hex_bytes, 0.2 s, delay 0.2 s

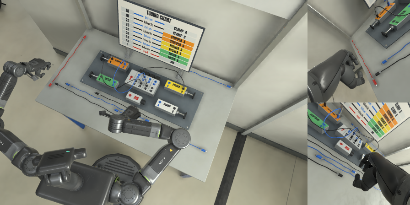R -118 1116 340, 8 100 -4, 48 0 88, 13, tips 17 27 106, 17 67 108, 7 43 74, -10 40 66, -22 39 59. L -655 1115 625, -7 100 5, -50 0 -87, 13, tips 18 -27 106, 17 -66 108, 7 -44 74, -10 -40 66, -21 -39 60. Base. Camera 2094, 0 93 36, 100 0 0

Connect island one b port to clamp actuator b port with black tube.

81A7F7888800800800DE080080080080080080080080080080080080080080080082180E8EB7FB8067E4DEC800800800800800800800800800800800800800800800800800800
